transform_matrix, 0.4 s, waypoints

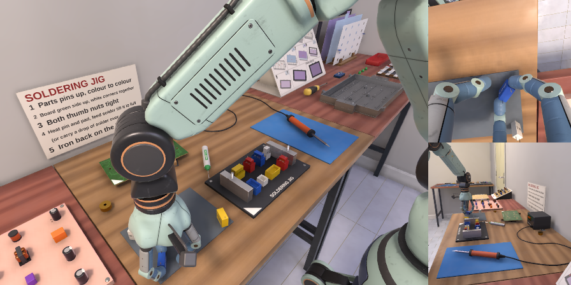R 320 352 845, 0 0 -100, 70 72 0, 30, tips 0 -22 146, 20 11 147, -21 12 146. Base. Camera 81 491 1269, 55 -62 -56, -76 -65 -2
matrix: -0.719 0.695 0.000 0.320 0.695 0.719 -0.001 0.352 -0.001 -0.001 -1.000 0.845; gripper: 0.030; thumb: 0.000 -0.022 0.146; index: 0.020 0.011 0.147; middle: -0.021 0.012 0.146
base: 0.000 0.000 0.000

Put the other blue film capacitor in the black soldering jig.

gripper: 0.023; thumb: 0.000 -0.019 0.145; index: 0.016 0.010 0.145; middle: -0.018 0.010 0.145
